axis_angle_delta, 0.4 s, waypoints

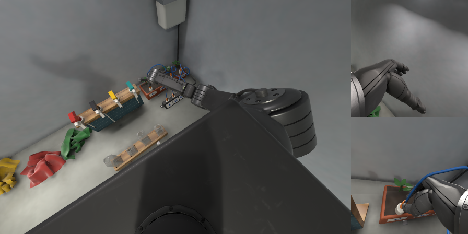R 648 -185 139, 13 24 -96, 88 -47 0, 5, tips 13 26 104, 13 51 105, 6 37 61, -8 34 55, -18 33 49. L 435 281 710, 77 -56 -31, -60 -80 -3, 81, tips 13 10 103, 18 -89 104, 3 -89 105, -11 -90 102, -24 -88 86. Base. Head -34 66. Camera 103 -32 782, 34 -23 -91, -56 -83 0

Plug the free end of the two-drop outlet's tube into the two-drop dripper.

right position: 0.0 0.0 0.0; gripper: 0.1; thumb: 0.0 0.6 0.1; index: 0.1 -0.7 0.1; middle: 0.0 -0.1 0.1; ring: 0.0 0.0 0.1; little: 0.0 0.0 0.1
left position: 0.0 0.0 0.0; rotation: 0.63 -0.77 -0.01 0.1
base: 0.0 0.0 0.0
